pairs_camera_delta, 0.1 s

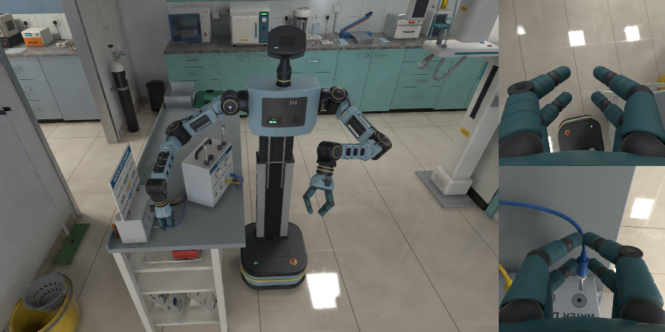R -354 258 1348, 6 80 60, 13 59 -80, 0, tips 18 -6 131, 19 8 131, -19 14 130, -19 -12 130. L 241 160 1115, -21 98 5, -98 -21 1, 25, tips 19 21 131, 19 -21 131, -19 -21 131, -19 20 132. Base. Camera 1928, -1 -80 -60

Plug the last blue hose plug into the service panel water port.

R: position x=-2 y=+0 z=+0 rotation rx=+0.1 ry=+0.1 rz=-0.2 thumb thumb_x=+0 thumb_y=+31 thumb_z=-23 index index_x=+0 index_y=-42 index_z=-36 middle middle_x=+0 middle_y=-41 middle_z=-31 ring ring_x=+0 ring_y=+41 ring_z=-32 | L: position x=+0 y=+0 z=+0 rotation rx=+0.0 ry=+0.0 rz=+0.1 | base forward=+0 left=+0 turn_left=+0.0
